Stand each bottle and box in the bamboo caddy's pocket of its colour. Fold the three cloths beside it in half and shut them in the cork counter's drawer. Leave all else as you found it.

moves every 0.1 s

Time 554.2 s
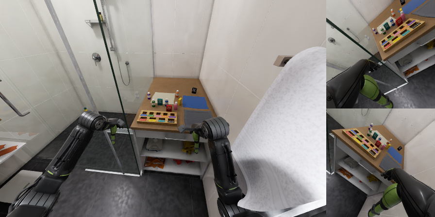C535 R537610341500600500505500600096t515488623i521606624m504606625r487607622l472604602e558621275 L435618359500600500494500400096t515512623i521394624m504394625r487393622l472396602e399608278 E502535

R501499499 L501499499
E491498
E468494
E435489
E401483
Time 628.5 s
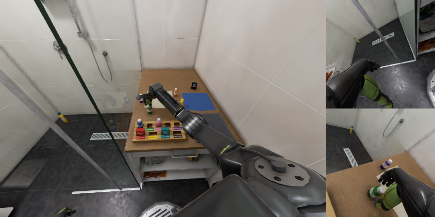C542 R472630406500600500449500586049t515515624i521579626m504579626r487579622l472581609e533594327 L397673255507599484543483411096t515512623i521394624m504394625r487393622l472396602e409607166 E473542

R501505499
R501504499
R501504499
R501505499
R501505499
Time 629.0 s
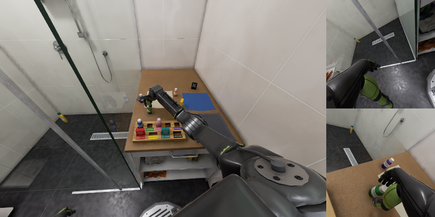C542 R472633406500600500449500586049t515515624i521579626m504579626r487579622l472581609e533595326 L397673255507599484543483411096t515512623i521394624m504394625r487393622l472396602e409607166 E473542

R501505499
R501503499
hold
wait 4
R501498500
hold
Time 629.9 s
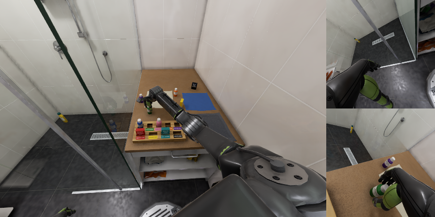C542 R472635406500600500449500586049t515515624i521579626m504579626r487579622l472581609e533595326 L397673255507599484543483411096t515512623i521394624m504394625r487393622l472396602e409607166 E473542

hold
hold
Rt500505500i500495500m500494500r500495500l500494500
hold
Rt500505500i500495500m500494500r500495500l500494500
Rt500504500i500495500m500494500r500494500l500494500
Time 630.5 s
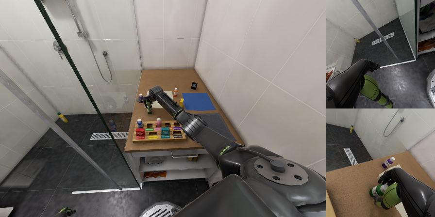C542 R472635406500600500449500586038t515520624i521573626m504572626r487574622l472574609e533595326 L397673255507599484543483411096t515512623i521394624m504394625r487393622l472396602e409607166 E473542

Rt500504500i500495500m500494500r500494500l500495500
Ri500494500m500494500r500494500l500495500
Rt500504500i500494500m500494500r500494500l500495500
Rt500501500i500494500m500499499r500494500l500495500
Rt500499500i500494500r500494500l500495500
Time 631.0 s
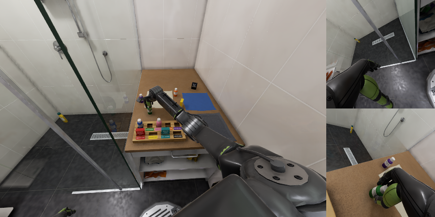C542 R472635406500600500449500586028t515522625i521565626m503567626r487564622l472566609e533595326 L397673255507599484543483411096t515512623i521394624m504394625r487393622l472396602e409607166 E473542

Ri500496500r500494500l500495500
Rt500507499i500498499m501497500
Rt501512498i500498499m501496500
Rt500508499i500499499m500497500
Rt500507499i499497499m500496499
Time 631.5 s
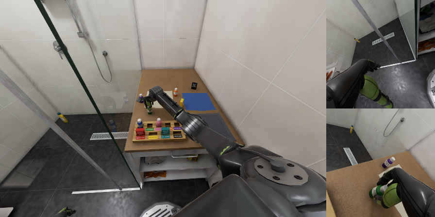C542 R472635406500600500449500586027t515524624i521564626m504567626r487559622l472562609e533595326 L397673255507599485543483411096t515512623i521394624m504394625r487393622l472396602e409607166 E473542

Rt500508499i499496499
hold
Rt501509498
R501494499i500496499
R501484499
R501472500t500509498i500495498m500495498
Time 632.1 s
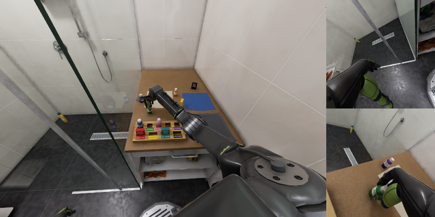C542 R472633406500600500449500586026t516524624i521564626m504566626r487559622l472562609e533594327 L397673255507599484543483411096t515512623i521394624m504394625r487393622l472396602e409607166 E473542

R501462500
R501461495
R502468487499499500500t500511498
R503479477499497500500t500512497i500495499
R504490467500495500500e519513495
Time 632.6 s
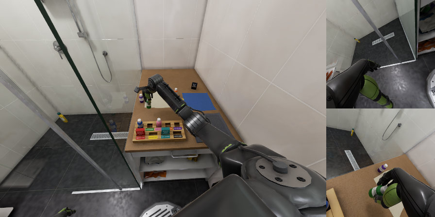C542 R473615400500600500447500585026t516524624i521564625m504566626r487559622l472561609e536592328 L397673255507599484543483411096t515512623i521394624m504394625r487393622l472396602e409607166 E473542

R505498459500494500500m501495498
R505499457499494500500t500510498m501494498
R504500458499494500500
R504502459499494500500
R504509464499496500500
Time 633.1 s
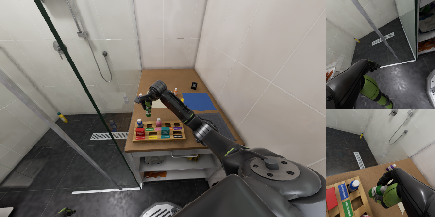C541 R474615378500600500438500579026t516525624i522564625m504566626r487559622l472561609e546602322 L397673255507599485543483411096t515512623i521394624m504394625r487393622l472396602e409607166 E473542

R503519473499497500500
R502525482
R502522489
R502514494
R501506498
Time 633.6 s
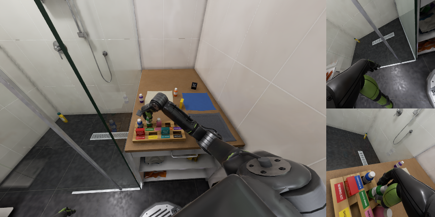C541 R475625369500600499436500577026t516525624i522564625m504566626r487559622l472561609e551608316 L397673255507599484543483411096t515512623i521394624m504394625r487393622l472396602e409607166 E473542

hold
hold
hold
hold
R502500501
R503501502
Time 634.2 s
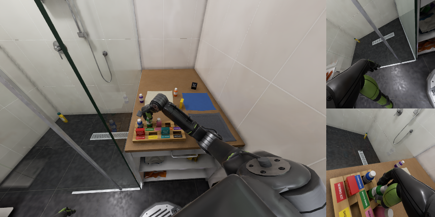C541 R475626370500600499436501577026t516525624i522564625m504566626r487559622l472561609e551609316 L397673255507599484543483411096t515512623i521394624m504394625r487393622l472396602e409607166 E473542

R502502501
R501503500
R501503499
R501503499
R501503499
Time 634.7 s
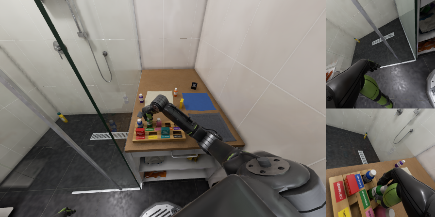C541 R475628370500600499436500577026t516525624i522564625m504566626r487559622l472561609e552609316 L397673255507599484543483411096t515512623i521394624m504394625r487393622l472396602e409607166 E473542

R501503499
R501503499
R501503500
R501503500
R501502499
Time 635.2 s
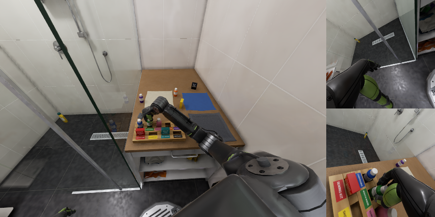C541 R475631370500600499436501577026t516525624i522564625m504566626r487559622l472561609e552610315 L397673255507599484543483411096t515512623i521394624m504394625r487393622l472396602e409607166 E473542

R501502499
R501502499m500493497
R501503500
R500503500
R500503499
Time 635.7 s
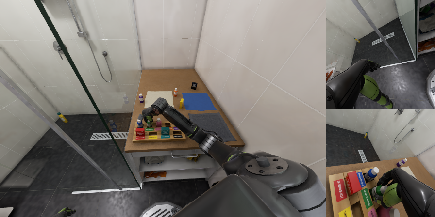C541 R475633370500600499436500577025t516524624i521563625m504566625r487559622l472561609e552610314 L397673255507599485543483411096t515512623i521394624m504394625r487393622l472396602e409607166 E473542

R501502500
R501499500
hold
hold
hold
hold
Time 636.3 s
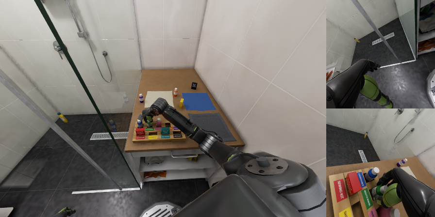C541 R475633370500600499436501577025t516524624i521563625m504566625r487559622l472561609e552610314 L397673255507599485543483411096t515512623i521394624m504394625r487393622l472396602e409607166 E473542

hold
Ri499496499m500495498
R502499500t500505499i500498499m500498499
Rt500499500i500501500m500501500
Rt500497500i500503500m500502500r500503500l500503500
Rt500496500i500505500m500504500r500505500l500505500
Rt500491500i500512500m500510500r500517500l499516500
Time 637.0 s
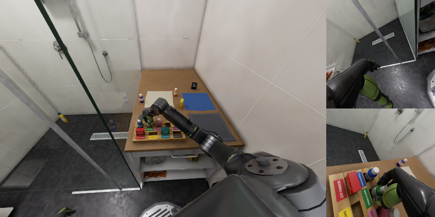C541 R475633370500600499436501577031t516521624i521567625m504568625r487561622l472564609e552610314 L397673255507599485543483411096t515512623i521394624m504394625r487393622l472396602e409607166 E473542

Rt499493500m500508500l499515500
Rt499498500r500512500l501511500
hold
Rl501501500
hold
hold
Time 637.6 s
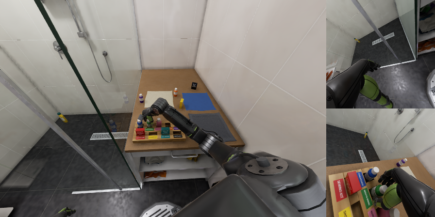C541 R475633370500600499436501577045t515517624i521577625m504576625r487578622l472579609e552610314 L397673255507599484543483411096t515512623i521394624m504394625r487393622l472396602e409607166 E473542

R500490499
R500479499
R500467499
R501461500
R505464505
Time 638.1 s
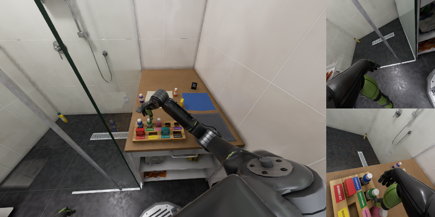C541 R475618370500600500436500577045t515517624i521577625m504576625r487578622l472579609e550606318 L397673255507599484543483411096t515512623i521394624m504394625r487393622l472396602e409607166 E473542

R511471510500498500500
R520481518500497500500
R526489525500496500500
R529493529500495500500
R529494529501495500500
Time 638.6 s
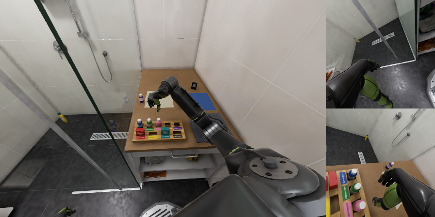C542 R487611382500600500431501572045t515517624i521577625m504576625r487578622l472579609e555600323 L396673255507599484543483411096t515512623i521394624m504394625r487393622l472396602e409607166 E473542

R523495522501496500500
R515497514
R508498507500499500500
hold
hold
hold
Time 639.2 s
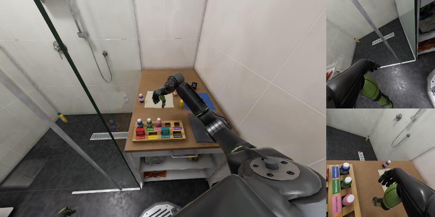C542 R493610388500600500428500570045t515517624i521577625m504576625r487578622l472579609e558596325 L396673255507599484543483411096t515512623i521394624m504394625r487393622l472396602e409607166 E473542

hold
hold
R500500499
hold
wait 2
B504498503
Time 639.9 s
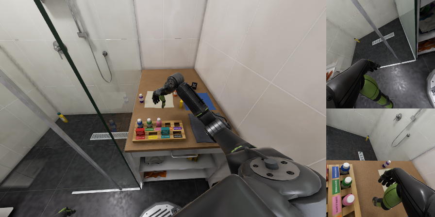C541 R493610388500600500429500570045t515517624i521577625m504576625r487578622l472579609e558597324 L396673255507599485543483411096t515512623i521394624m504394625r487393622l472396602e409607166 E473542

B514491512
B527482523
B537476531
B540475533
B536477530
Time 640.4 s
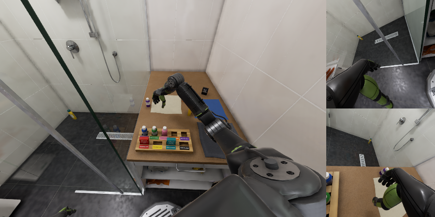C542 R493611388500600500429500570045t515517624i521577625m504576625r487578622l472579609e558596320 L396673255507598484543483412096t515512623i521394624m504394625r487393622l472396602e407607164 E473542

B526484522
B512493510
hold
hold
hold
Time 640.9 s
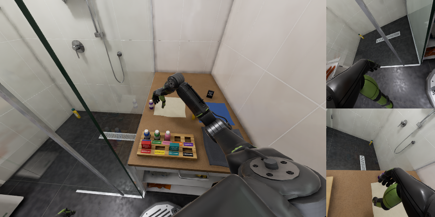C541 R493609387500600501428500570045t515517624i521577625m504576625r487578622l472579609e559597326 L397673255507599485543483411096t515512623i521394624m504394625r487393622l472396602e409606166 E473542

hold
hold
hold
hold
hold
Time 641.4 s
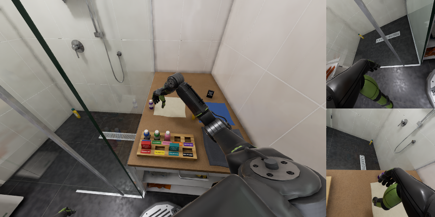C542 R493610388500600500428500570045t515517624i521577625m504576625r487578622l472579609e558597324 L397673255507598484543483411096t515512623i521394624m504394625r487393622l472396602e409607165 E473542

R511499499500498500500
R522501501499497501500
R533502503499496501500
R540503502499494501500
R543502502498493501500
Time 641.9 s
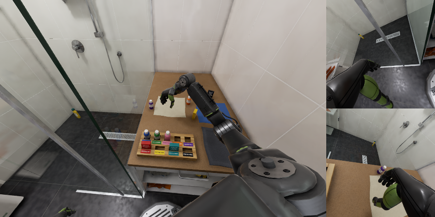C542 R506611388499600499424500565045t515517624i521577625m504576625r487578622l472579609e567596322 L396673255507599484543483411096t515512623i521394624m504394625r487393622l472396602e409607166 E473542

R543502502498493501500
R543502502498493501500
R542502502498494501500
R543502502498494501500
R543502502499493501500
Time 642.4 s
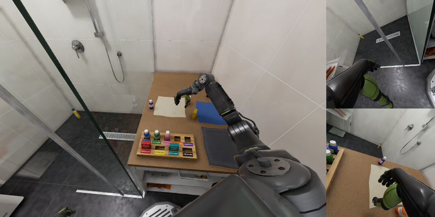C542 R532613390497600495416500554045t515517624i521577625m504576625r487578622l472579609e580593318 L396673255507599484543483411096t515512623i521394624m504394625r487393622l472396602e408607166 E473542

R542502503499493501500
R541503502498494501500
R539507501498495501500
R535512501499496500500
R525514500
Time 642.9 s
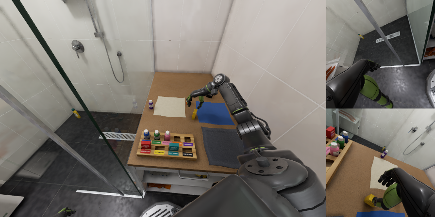C542 R552618390496600492411500545045t515517624i521577625m504576625r487578622l472579609e587589315 L396673255507599484543483411096t515512623i521394624m504394625r487393622l472396602e408607166 E473542

R515513500
R507507499500500500500
R501501499
R499499499
hold
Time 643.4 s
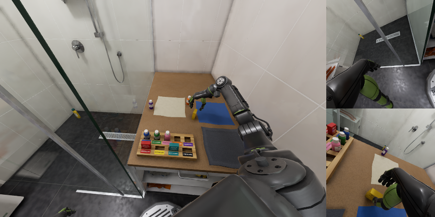C542 R555620390496600492411500545045t515517624i521577625m504576625r487578622l472579609e588590314 L396673255507599484543483411096t515512623i521394624m504394625r487393622l472396602e408607166 E473542

hold
hold
hold
R499499499
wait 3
R499501500
R499503500500499500500
R500504499
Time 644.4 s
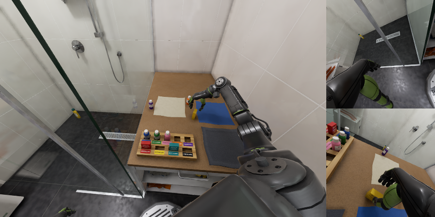C542 R555622391496600492410500544045t515517624i521577625m504576625r487578622l472579609e587590314 L396673255507599484543483411096t515512623i521394624m504394625r487393622l472396602e408607166 E473542

R500504499501499500500
R500505500
R500505500
R500504499500499499500
R500504499
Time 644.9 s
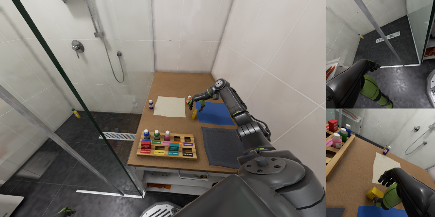C542 R555625391497600493410500543045t515517624i521577625m504576625r487578622l472579609e587591314 L396673255507599484543483411096t515512623i521394624m504394625r487393622l472396602e408607166 E473542

R500504500500499500500
R500505500
R500504499501499500500
R500504499
R500504499500499500500
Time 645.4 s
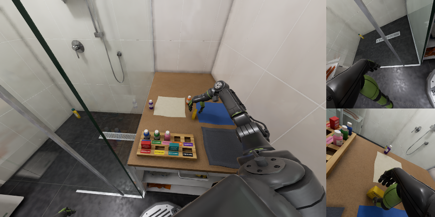C542 R555628391497600493409500541045t515517624i521577625m504576625r487578622l472579609e586592314 L396673255507599484543483411096t515512623i521394624m504394625r487393622l472396602e408607166 E473542

R500504500500499500500
R499504500
R500505499500499500500
R500505499
R500504500
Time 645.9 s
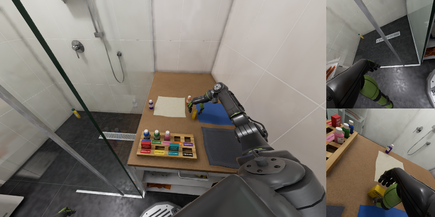C542 R555631391497600493408500540045t515517624i521577625m504576625r487578622l472579609e585592314 L396673255507599484543483411096t515512623i521394624m504394625r487393622l472396602e408607166 E473542

R500504500501499499500
R500504499
R500504499
R500504500500499500500
R500503500
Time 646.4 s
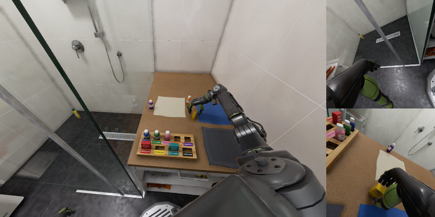C541 R555634391497600493408500538045t515517624i521577625m504576625r487578622l472579609e585593314 L396673255507599484543483411096t515512623i521394624m504394625r487393622l472396602e408607166 E473542

R499501499
hold
R500499499
hold
Rt500505500i500495500m500495500r500494500l500495500
hold
Rt500505500i500495500m500495500r500494499l500495500
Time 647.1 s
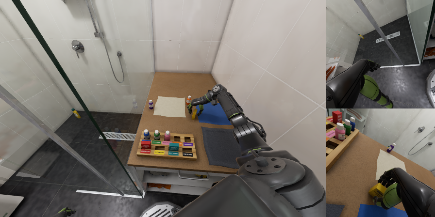C542 R555634391497600493408500538038t515520625i521573625m504572625r487573622l472576609e584593314 L396673255507599484543483411096t515512623i521394624m504394625r487393622l472396602e408607166 E473542

Rt500505500i500495500m500495500r500494500l500495500
Rt500504500i500495500m500495500r500494500l500495500
Rt500505500i500495500m500495500r500495500l500495500
Rt500505500i500495500m500495500r500494500l500495500
Rt500505500i500495500m500495500r500494500l500495500
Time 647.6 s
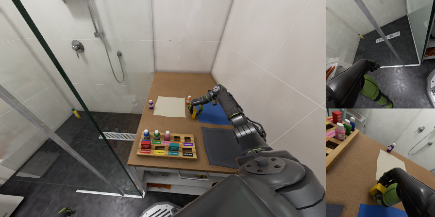C542 R555634391497600494408500538024t515527625i521566625m504565625r487565622l472568609e584593314 L396673255507599484543483411096t515512623i521394624m504394625r487393622l472396602e408607166 E473542

Rt500505500i500495500m500495500r500494500l500495500
Rt500505500i500495500m500495500r500494500l500494500
Rt499500500i499500500m500495500r500494500l500494500
Rt500504499i499498500m500500499r500497500
Rt500510497i500496498m500500499
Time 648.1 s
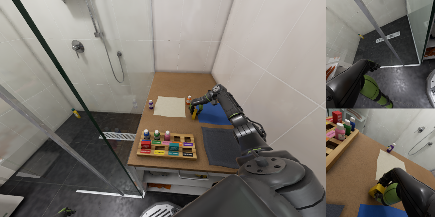C541 R555634391497600494408500538018t515528625i521562626m504560625r487557622l472559609e584593315 L396673255507599484543483411096t515512623i521394624m504394625r487393622l472396602e408607166 E473542

Rt501514496i500494498r500501500
Rt500512496m500498499r500500499
Rt500511497i500493498r501497499l500499500
Rm501497499
Rr501497499
